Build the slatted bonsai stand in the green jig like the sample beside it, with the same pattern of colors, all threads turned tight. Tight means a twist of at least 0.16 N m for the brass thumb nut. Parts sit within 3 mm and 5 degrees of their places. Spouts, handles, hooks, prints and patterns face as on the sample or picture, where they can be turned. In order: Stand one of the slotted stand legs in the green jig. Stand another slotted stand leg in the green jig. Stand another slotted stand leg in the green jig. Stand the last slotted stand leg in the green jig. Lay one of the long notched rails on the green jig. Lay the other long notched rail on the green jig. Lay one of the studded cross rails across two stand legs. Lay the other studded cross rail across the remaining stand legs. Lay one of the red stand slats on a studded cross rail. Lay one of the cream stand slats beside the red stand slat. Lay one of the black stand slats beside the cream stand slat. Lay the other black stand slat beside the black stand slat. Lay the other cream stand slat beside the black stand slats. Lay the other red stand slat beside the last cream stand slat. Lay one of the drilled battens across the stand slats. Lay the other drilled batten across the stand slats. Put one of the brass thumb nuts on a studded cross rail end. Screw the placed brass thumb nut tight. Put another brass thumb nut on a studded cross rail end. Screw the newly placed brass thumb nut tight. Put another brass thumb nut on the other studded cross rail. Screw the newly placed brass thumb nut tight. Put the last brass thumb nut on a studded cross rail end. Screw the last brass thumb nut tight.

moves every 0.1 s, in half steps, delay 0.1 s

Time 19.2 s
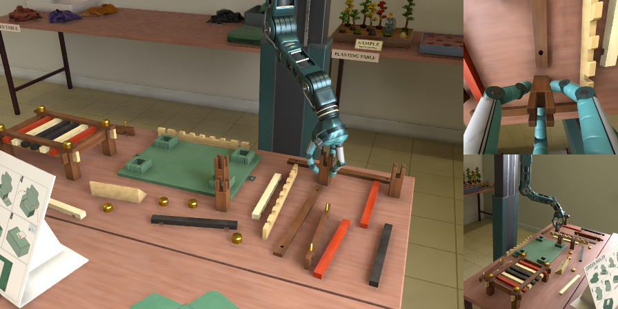C528 R564664547500600500449500586034t500475653i523513653m479512652e533580619

Rt500509495i487493493m509495494
Rm508495496
Rt500507497i491495496m504497498
Rt500506498i493496497m502499500
hold
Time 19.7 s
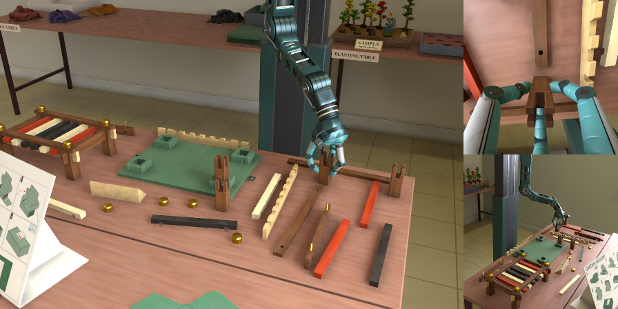C528 R564664547500600500449500586031t500475651i522512651m482510650e533580619

R500496500
R497476499m503498499
R487456500
R456446500
R423448503500496500500
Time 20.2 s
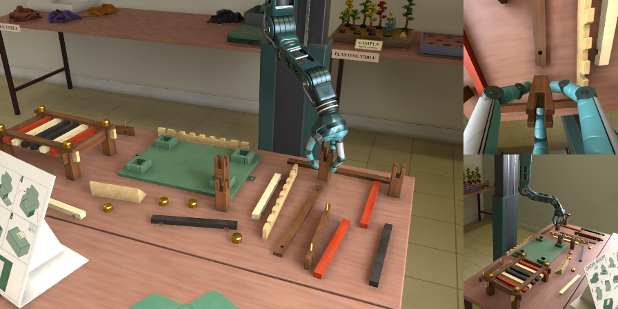C528 R563659547500600500449500586032t500475652i522513651m482511650e532580621

R399462508500494500500
R390478518501494502500t500508497i491494496m505497498
R387488529501494502500t500509497i490493496m506496497
R391496539499494503500i489493496m506495497
R397500551499494503500i489493495m506495497
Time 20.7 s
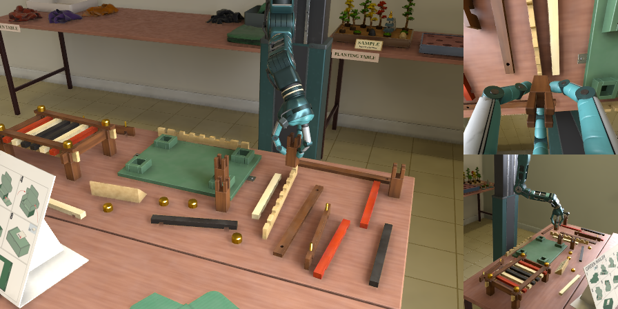C528 R533649552500600499445501583031t500475652i522513651m482510650e537579631

R403500562501494502500i489492495m506496497
R410502572501492502500t500509496i489492495m506496497
R422504575501492502500i490492495m505496497
R439506571501494502500i490492495m505496497
R456510565503496503500i490492495m505496498
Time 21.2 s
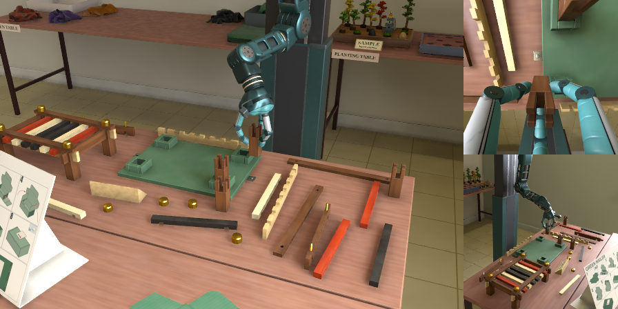C528 R509649569500600497440502580031t500475651i522513652m482510650e547579628

R473516547503496503500i490492495m505495498
R485518530i490492495m505495498
R492512515t500507497i492493496m503496498
Rt500506498i494494497m501498499
Ri494494497m501498499
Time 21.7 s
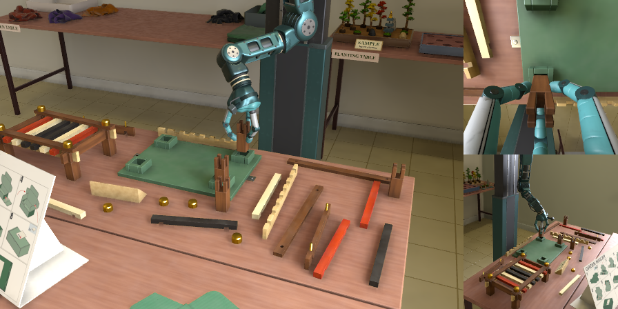C528 R504653579499600498438501578031t500475651i522513652m482510650e549579626

Ri494494497m501497499
Ri494494497m502497499
R500504500502498499500i494494497m502497499
R500510500504498499500i494494497m502497499
R500510500502498499500i494494497m502497499
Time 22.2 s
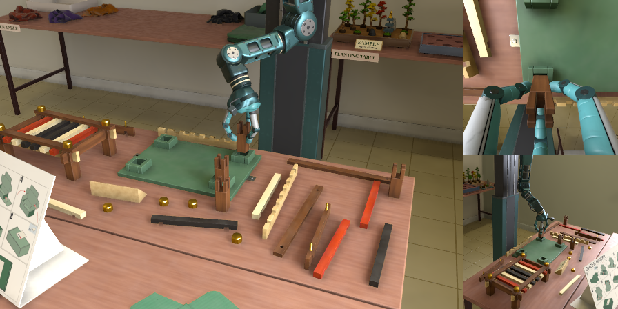C528 R504653579499600499437500578032t500475652i522513652m482511650e549579626

R500506500i494494497m501497499
R500506500i494494497m501497499
R500508500i494494497m501497499
R500508500i494494497m501497499
R500508500i494494497m501497499
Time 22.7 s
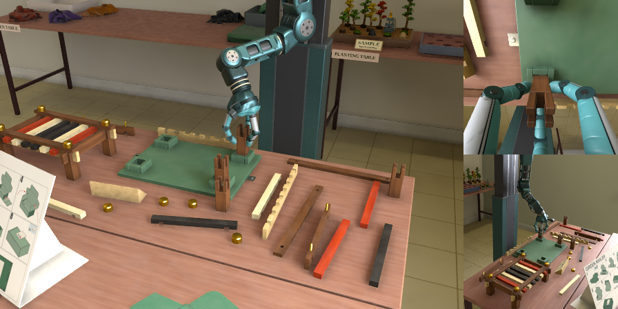C528 R504656579499600500437500578032t500475652i522513652m481511650e547579625

R500510500i494494497m501497499
R500512500i494494497m501497499
R500510500i494494497m501497499
R500510500i494493497m501497499
R500510500i494493497m501497499
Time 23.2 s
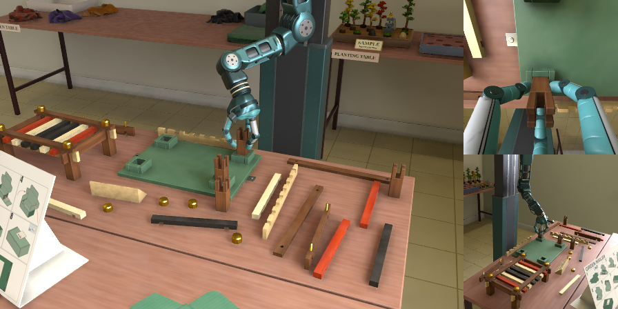C528 R504658579499600500437500578032t500475652i522513652m481511650e547579625

R500510500i494493497m501497500
R500510500i494493497m501497500
R500510500i494493497m501497499
Ri494493497m501496499
Rt500507498i494493497m502496499
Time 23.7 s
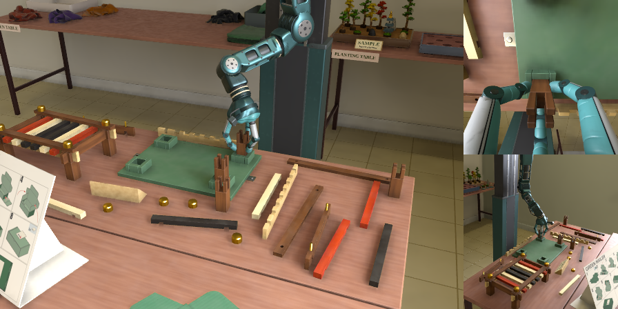C528 R504661579499600499437500578031t500475651i522513652m481511651e546579624

Rt500508497i492492496m503495498
Rt500509496i491491495m504494497
Rt500508497i492492496m504495497
R500502500t500503499i497497499m501498499
Rt500499500i501500500m499500500
Rt500498500i501501500m498501500
Rt500498500i502501500m498501501
Rt500498500i502501500m497502501
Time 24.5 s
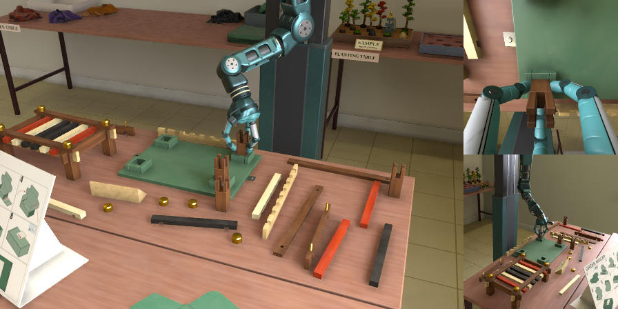C528 R504661579499600500437500578034t500473652i523513652m481511650e546579624

Rt500498500i502501500
Rm496502500
Rt500498501i502501501m496503501
Rm496502501
Rm497502501
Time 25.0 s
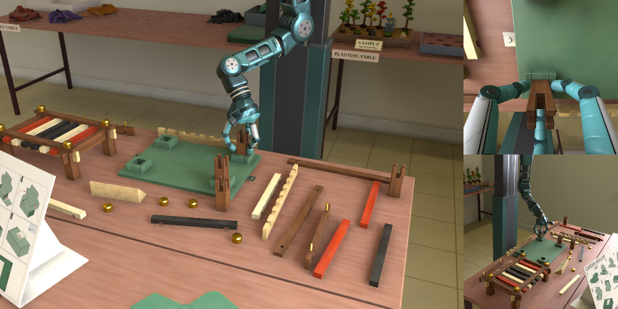C528 R504661579499600500437500578042t500470652i526515652m476514651e546579624

Rt500499500
hold
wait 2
R500470500t500498500i502501500m498501500
R500438500
R504410499
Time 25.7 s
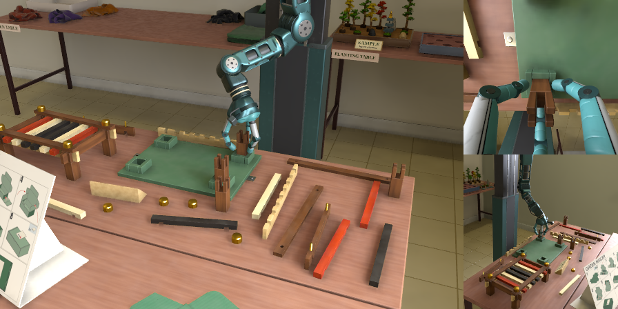C528 R504659579499600500437500578046t500468652i527516653m473515652e547579625

R509388497500496500500
R524380490502488499500
R544386479501482497500
R569408466501470497500
R592430459502460499500
